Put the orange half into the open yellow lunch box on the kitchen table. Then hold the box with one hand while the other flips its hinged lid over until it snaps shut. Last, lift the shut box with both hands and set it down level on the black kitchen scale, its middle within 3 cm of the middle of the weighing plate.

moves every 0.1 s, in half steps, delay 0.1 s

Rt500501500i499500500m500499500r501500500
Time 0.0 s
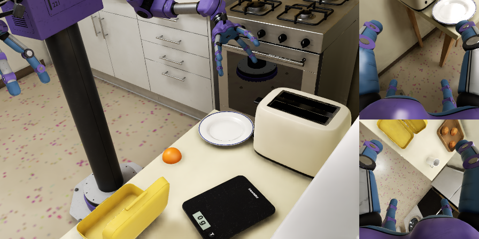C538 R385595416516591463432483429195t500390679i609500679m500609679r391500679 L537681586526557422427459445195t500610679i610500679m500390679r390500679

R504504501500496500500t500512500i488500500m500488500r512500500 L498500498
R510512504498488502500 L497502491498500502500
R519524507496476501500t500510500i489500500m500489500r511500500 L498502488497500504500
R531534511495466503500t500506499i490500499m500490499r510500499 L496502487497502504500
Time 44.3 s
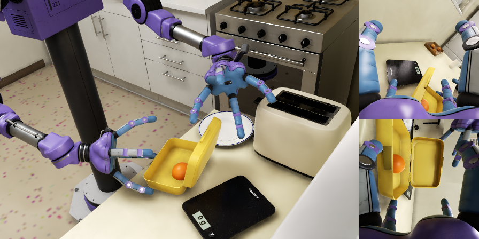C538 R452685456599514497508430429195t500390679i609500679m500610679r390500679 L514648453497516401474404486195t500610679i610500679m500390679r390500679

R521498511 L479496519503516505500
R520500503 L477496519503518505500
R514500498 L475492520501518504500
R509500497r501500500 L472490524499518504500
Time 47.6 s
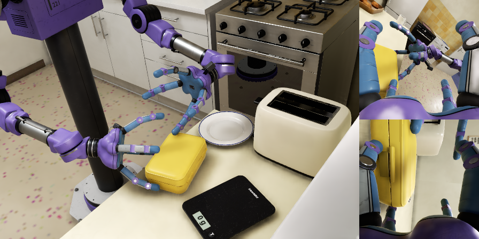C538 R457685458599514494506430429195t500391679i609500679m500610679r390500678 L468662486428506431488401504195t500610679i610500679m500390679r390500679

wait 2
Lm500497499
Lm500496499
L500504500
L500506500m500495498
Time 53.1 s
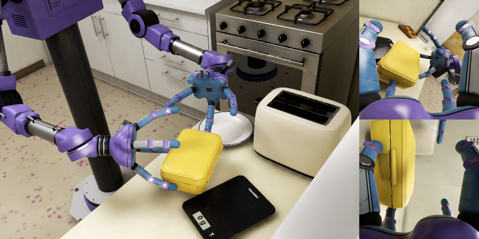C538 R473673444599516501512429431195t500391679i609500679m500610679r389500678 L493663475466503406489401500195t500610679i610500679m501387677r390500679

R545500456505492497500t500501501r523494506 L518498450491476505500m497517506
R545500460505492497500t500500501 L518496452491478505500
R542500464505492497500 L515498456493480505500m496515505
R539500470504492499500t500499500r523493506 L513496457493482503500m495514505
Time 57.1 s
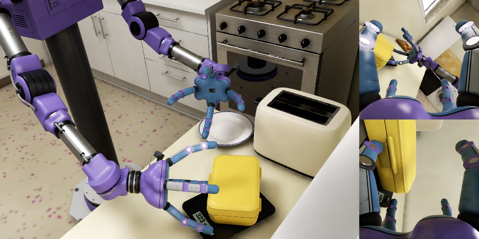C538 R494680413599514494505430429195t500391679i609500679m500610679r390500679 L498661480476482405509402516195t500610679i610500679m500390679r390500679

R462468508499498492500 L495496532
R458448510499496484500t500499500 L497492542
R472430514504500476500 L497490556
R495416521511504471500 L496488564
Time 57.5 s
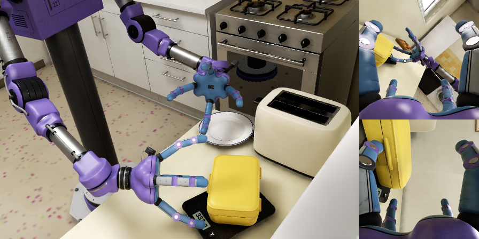C538 R488674414599509494503430429195t500391679i609500679m500610679r390500679 L497660486476483404508402516195t500610679i610500679m500390679r390500679

R517422533517506468500 L494488566
R534436542521508469500 L494488564
R546452554525508469500 L495490560
R553462565529506472500 L496492552
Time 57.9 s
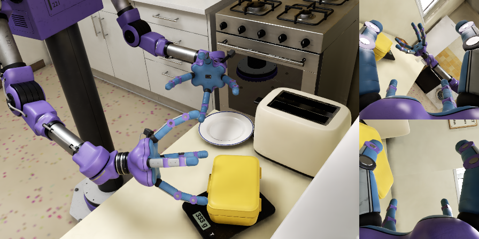C538 R490658420599490490486439422195t500390679i609500679m500610679r390500679 L496658500476483404508402516195t500610679i610500679m500390679r390500679

R554474571530504476500 L498494538
R555482577532504479500 L498494524
R554490581534504479500
R552494581533502481500 L499500504
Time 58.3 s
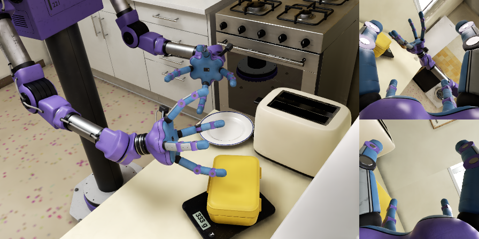C538 R502651437595475481473464410195t500390679i609500679m500610679r390500679 L495656508476482405508402516195t500610679i610500679m500390679r390500679

R547500576533502485500
R544506572534504487500
R539516563536506491500
R532528552537506496500
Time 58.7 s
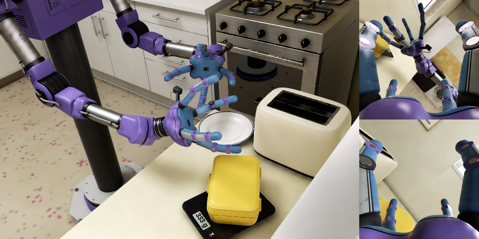C538 R511651450592471474469488406195t500390679i609500679m500610679r390500679 L495656509476482405509402516195t500610679i610500679m500390679r390500679

R521550532534508501500
R514566512531510509500
R503574494522510514500
R493570483516508515500
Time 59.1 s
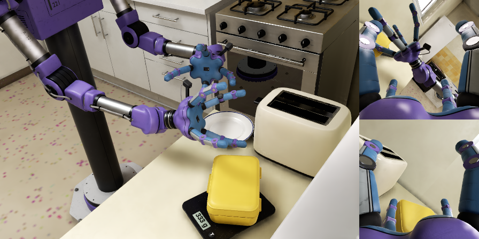C538 R516661457590480462463511408195t500390679i609500679m500610679r390500679 L495656509476482405509402516195t500610679i610500679m500390679r390500679

R489554478508504513500
R491532478503502509500
R493512479501502504500
R495504477
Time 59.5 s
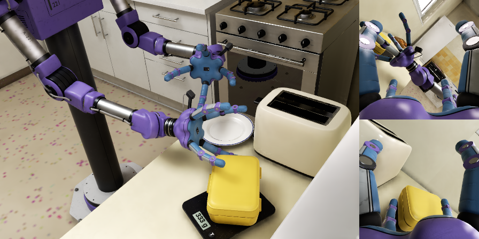C538 R514672453590490457459514410195t500390679i609500679m500610679r390500679 L495656509476482405509402516195t500610679i610500679m500390679r390500679

R495500477
R495500477
R495500479
R495500477
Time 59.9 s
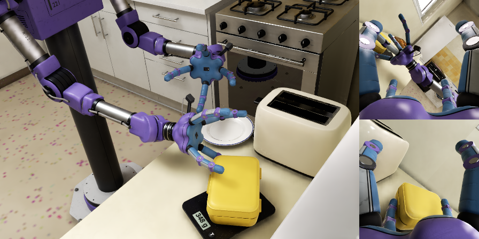C538 R513673448590491457458514410195t500390679i609500679m500610679r390499679 L495656509476482405509402516195t500610679i610500679m500390679r390500679

R495500479r500501500
R495500481
R498500490
R499500496r500501500
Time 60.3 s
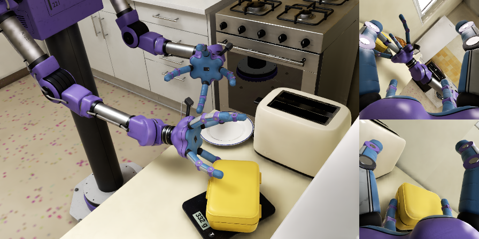C538 R512673444590491457458514410195t500390679i609500679m500610679r390500679 L495656509476482405509402516195t500610679i610500679m500390679r390500679

hold
hold
R498498512
R492494523
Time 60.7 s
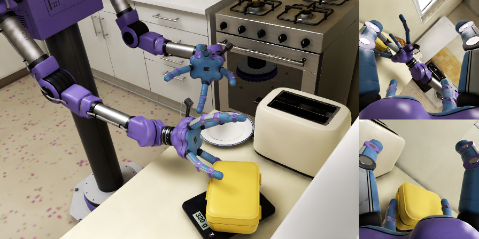C538 R512673443590491457458514410195t500390679i609500679m500610679r390500679 L495656509476482405509402516195t500610679i610500679m500390679r390500679

R478486527
R466478521
R459476514
R460476510
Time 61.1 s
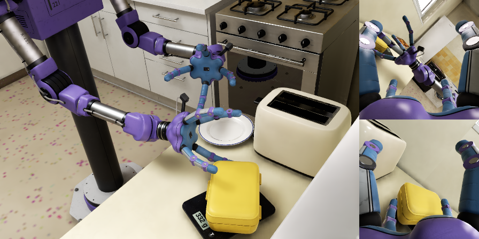C538 R508670448590492457458514410195t500390679i609500679m500610679r390500679 L495656509476482405509402516195t500610679i610500679m500390679r390500679

R462480508
R465480507
R465480505
R465480505
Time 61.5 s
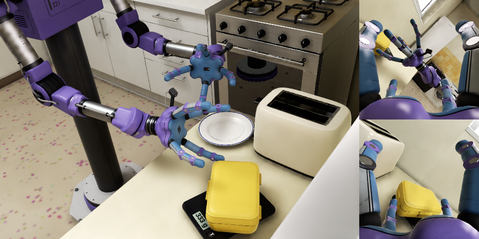C538 R500666450590492457458514410195t500390679i609500679m500610679r390500679 L495656509476482405509402516195t500610679i610500679m500390679r390500679

R463482504
R461484504
R457482501
R453482501
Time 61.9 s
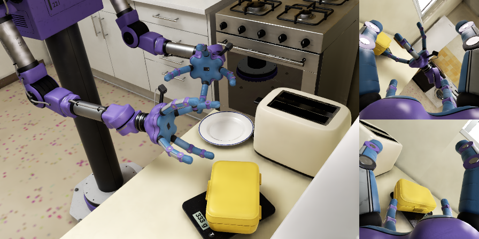C538 R492663451590492457458514410195t500390679i609500679m500610679r390500679 L495656509476482405509402516195t500610679i610500679m500390679r390500679

R447482500
R443482499
R452484499
R464488500
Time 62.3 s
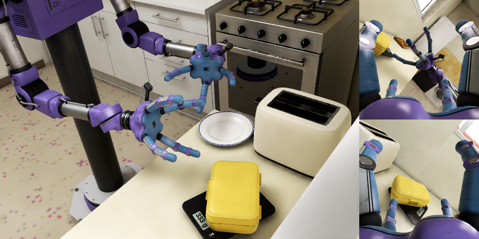C538 R481659451590492457458514410195t500390679i609500679m500610679r390500679 L495656509476482405509402516195t500610679i610500679m500390679r390500679

R482492501
hold
hold
hold
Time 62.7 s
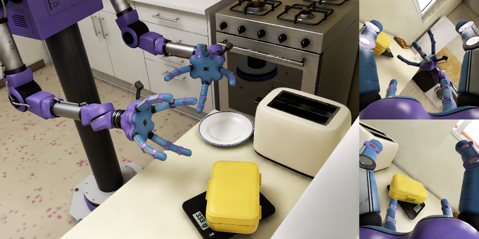C538 R476658450590492457458514410195t500390679i609500679m500610679r390500679 L495656509476482405509402516195t500610679i610500679m500390679r390500679

hold
hold
hold
hold
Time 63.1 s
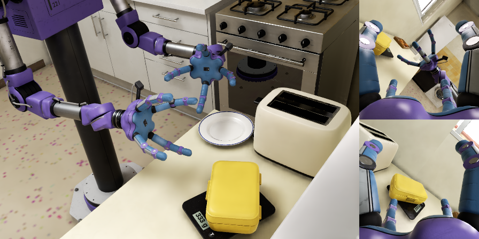C538 R476658450590491457458514410195t500390679i609500679m500610679r390500679 L495656509476482405509402516195t500610679i610500679m500390679r390500679

hold
hold
hold
hold
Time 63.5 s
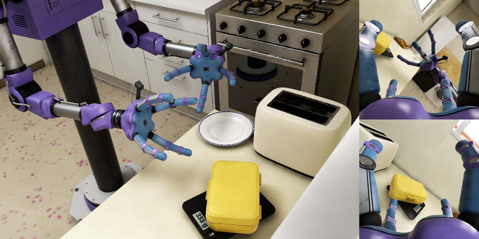C538 R476658450590491457458514410195t500390679i609500679m500610679r390500679 L495656509476482405509402516195t500610679i610500679m500390679r390500679

done
